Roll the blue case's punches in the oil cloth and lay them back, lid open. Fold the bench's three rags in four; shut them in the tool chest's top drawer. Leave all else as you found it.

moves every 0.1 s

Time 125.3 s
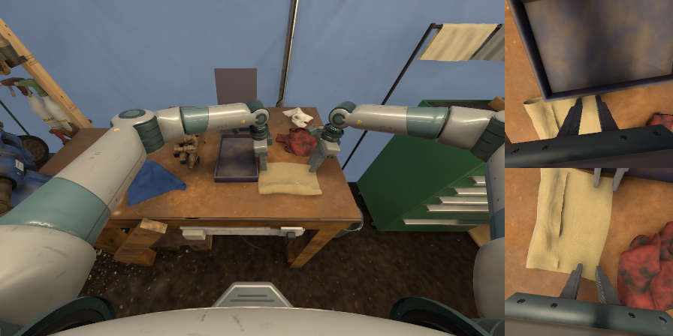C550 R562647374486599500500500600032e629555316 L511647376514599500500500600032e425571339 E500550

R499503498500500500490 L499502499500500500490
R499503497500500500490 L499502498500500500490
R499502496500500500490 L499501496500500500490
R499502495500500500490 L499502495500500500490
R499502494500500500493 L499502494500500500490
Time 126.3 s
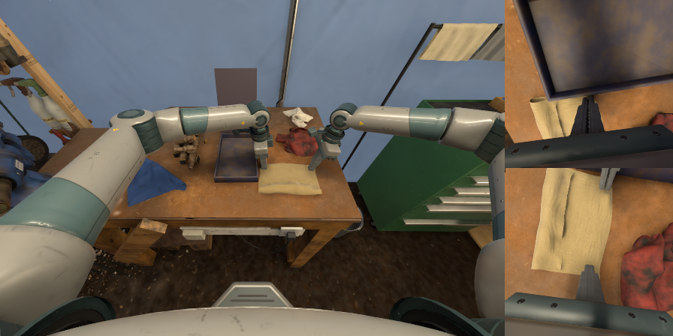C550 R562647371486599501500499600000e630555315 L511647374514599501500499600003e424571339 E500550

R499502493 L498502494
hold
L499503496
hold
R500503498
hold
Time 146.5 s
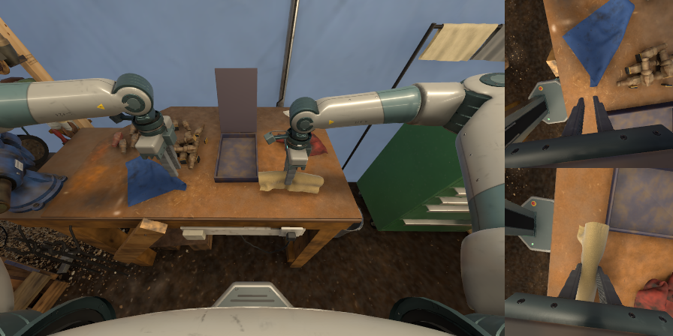C550 R530629346499600500500500600034e612544328 L434615342500600500500500600022e358541304 E500550

R499485500e496489501
hold
hold
hold
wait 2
R497497501501497500500
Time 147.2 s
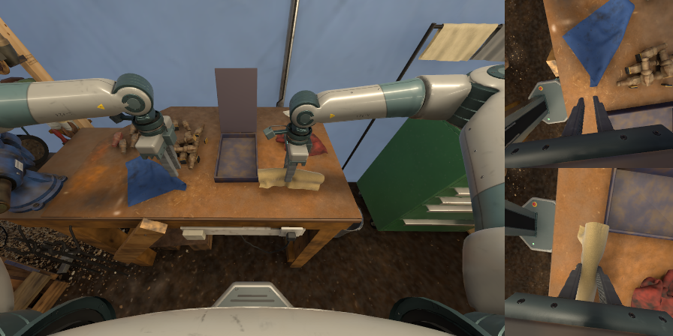C550 R530626347499600500500500600034e611541328 L434615342500600500500500600022e358541304 E500550

R494497503502493501500
R488496507504487501500
R484496510505483502500
R481496512505480502500
R480496513505479503500
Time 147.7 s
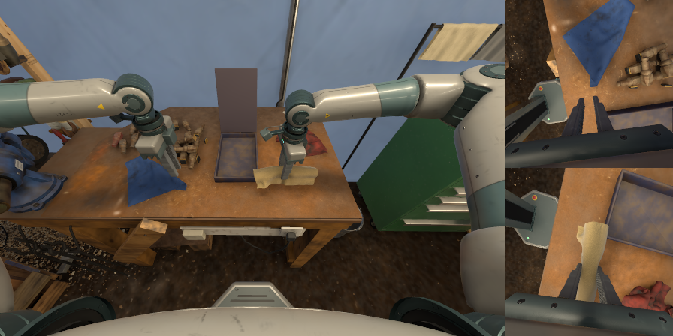C550 R526626350498600504484496599034e609542329 L434615342500600500500500600022e358541304 E500550

R480496513505478503500
R480495513506478503500
R480495513506478503500
R479495512506478503500
R480495512506478502500
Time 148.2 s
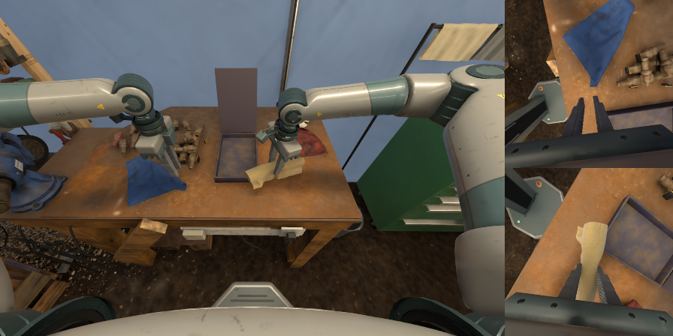C550 R518625355493599509459489591034e605543331 L434615342500600500500500600022e358541304 E500550

R480495513506479502500
R480495513505479503500e488500505
R479495512505478503500
R479495512505478503500
R479495512506478503500
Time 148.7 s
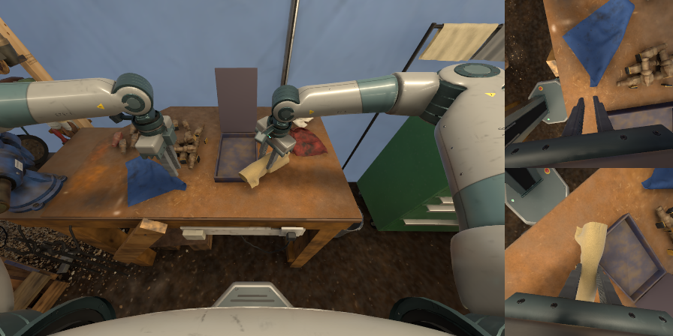C550 R510624360486598512436482574034e601543333 L434615342500600500500500600022e358540304 E500550

R479496513506479504500
R477496515506479505500
R476497516505479507500
R473497518505480509500
R472498519504480510500
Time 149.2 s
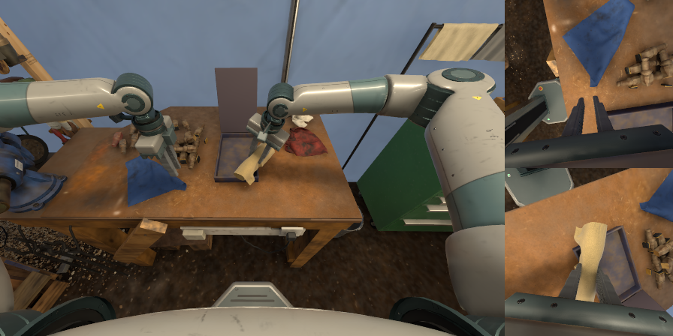C550 R500624366475596514418472549034e598546335 L434614342500600500500500600022e358540304 E500550

R472499520504481511500
R471498520504481511500
R471498519504481512500
R471498519504481512500
R472498519504481512500
